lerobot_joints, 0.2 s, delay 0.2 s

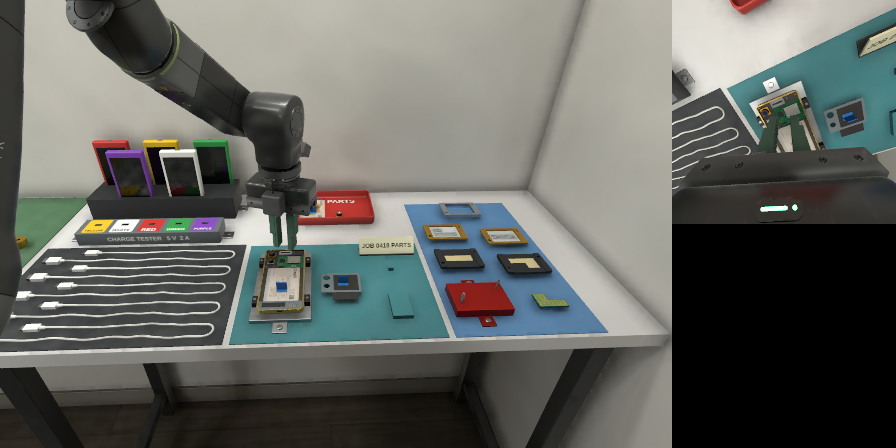R joints 15 43 84 0 53 -3, 543 -194 64, 0 0 -100, -20 -98 0, 17. Torso joints 466. Base. Camera -37 -327 472, 84 6 -53, 7 -100 1
{"j1.pos": 14.8, "j2.pos": 43.0, "j3.pos": 83.7, "j4.pos": 0.1, "j5.pos": 53.5, "j6.pos": -3.4, "grip.pos": 16, "t1.pos": 466.5, "forward.pos": 0.0, "left.pos": 0.0, "turn_left.pos": 0.0}

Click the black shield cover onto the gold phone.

{"j1.pos": 20.2, "j2.pos": 43.2, "j3.pos": 83.3, "j4.pos": -0.2, "j5.pos": 53.7, "j6.pos": 21.8, "grip.pos": 16, "t1.pos": 466.5, "forward.pos": 0.0, "left.pos": 0.1, "turn_left.pos": 0.0}
